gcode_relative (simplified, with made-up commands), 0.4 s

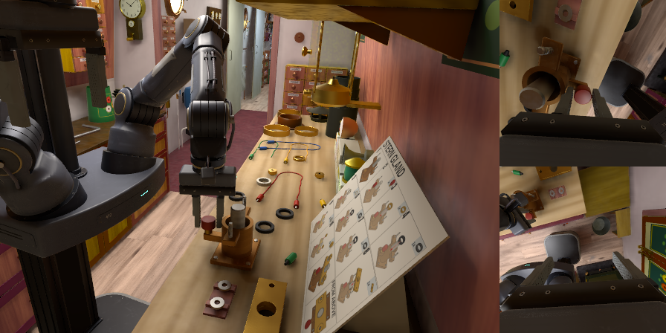R 371 -315 349, 0 0 -100, 0 -100 0, 110. L 460 -84 70, 0 -1 -100, -93 -38 0, 35. Base. Camera 750 -629 453, -32 87 -38, 93 36 4

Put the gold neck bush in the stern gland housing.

T2 G91 G1 X-0.5 Y3.1 Z18.6 A0.1 B0.0 C0.3 S34.7
